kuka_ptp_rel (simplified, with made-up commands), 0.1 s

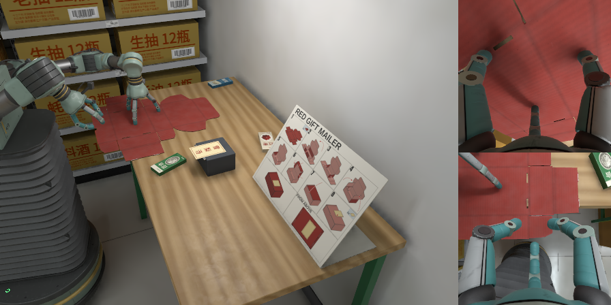R joints 123 15 -103 137 -132 91 27, 407 -9 119, 56 12 -82, -22 -93 -29, 50, tips 0 -33 147, 28 16 146, -28 16 146. L joints 83 35 -74 87 -142 127 19, 554 213 15, 0 0 -100, 97 23 0, 142, tips 0 82 147, 71 -40 146, -72 -40 146. Torso joints 224. Base. Camera 680 -1291 828, 15 80 -58, 98 -18 0

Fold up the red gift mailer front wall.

R: PTP_REL {A1 -1.03, A2 -2.63, A3 -0.36, A4 0.02, A5 -1.67, A6 0.81, A7 2.49}
R: GRIP(50.0)
L: PTP_REL {A1 -0.21, A2 0.07, A3 0.10, A4 0.06, A5 -0.07, A6 -0.15, A7 0.19}
L: GRIP(133.2)
